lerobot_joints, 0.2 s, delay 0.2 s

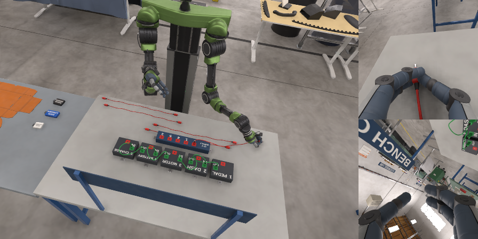R joints -20 19 141 -3 -52 -131, 569 17 448, 68 71 -17, -60 41 -69, 23, tips 0 -21 146, 12 19 147, -12 20 146. L joints 42 8 101 -14 -61 120, 404 681 19, -27 75 -60, 95 11 -30, 0, tips 0 7 143, 12 2 142, -12 -14 147. Torso joints 587. Base. Camera 1325 208 1203, -63 -8 -78, -22 97 8
{"right_j1.pos": -20.0, "right_j2.pos": 19.4, "right_j3.pos": 141.1, "right_j4.pos": -3.1, "right_j5.pos": -52.3, "right_j6.pos": -131.1, "right_grip.pos": 18, "right_thumb_x.pos": 0.0, "right_thumb_y.pos": -20.9, "right_thumb_z.pos": 145.5, "right_index_x.pos": 11.5, "right_index_y.pos": 19.0, "right_index_z.pos": 146.6, "right_middle_x.pos": -11.5, "right_middle_y.pos": 20.0, "right_middle_z.pos": 146.5, "left_j1.pos": 41.9, "left_j2.pos": 7.7, "left_j3.pos": 100.7, "left_j4.pos": -14.3, "left_j5.pos": -60.6, "left_j6.pos": 120.0, "left_grip.pos": 0, "left_thumb_x.pos": 0.0, "left_thumb_y.pos": 7.4, "left_thumb_z.pos": 142.9, "left_index_x.pos": 11.5, "left_index_y.pos": 1.9, "left_index_z.pos": 141.9, "left_middle_x.pos": -11.5, "left_middle_y.pos": -14.1, "left_middle_z.pos": 147.5, "t1.pos": 586.9, "forward.pos": 0.0, "left.pos": 0.0, "turn_left.pos": 0.0}

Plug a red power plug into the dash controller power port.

{"right_j1.pos": -20.0, "right_j2.pos": 19.4, "right_j3.pos": 141.1, "right_j4.pos": -3.1, "right_j5.pos": -52.3, "right_j6.pos": -131.2, "right_grip.pos": 19, "right_thumb_x.pos": 0.0, "right_thumb_y.pos": -21.2, "right_thumb_z.pos": 145.5, "right_index_x.pos": 11.5, "right_index_y.pos": 19.3, "right_index_z.pos": 146.7, "right_middle_x.pos": -11.5, "right_middle_y.pos": 20.1, "right_middle_z.pos": 146.5, "left_j1.pos": 41.8, "left_j2.pos": 8.6, "left_j3.pos": 103.1, "left_j4.pos": -13.2, "left_j5.pos": -63.3, "left_j6.pos": 119.0, "left_grip.pos": 0, "left_thumb_x.pos": 0.0, "left_thumb_y.pos": -9.0, "left_thumb_z.pos": 134.5, "left_index_x.pos": 11.5, "left_index_y.pos": 9.0, "left_index_z.pos": 137.9, "left_middle_x.pos": -11.5, "left_middle_y.pos": 11.0, "left_middle_z.pos": 135.4, "t1.pos": 586.9, "forward.pos": 0.0, "left.pos": 0.2, "turn_left.pos": 0.0}
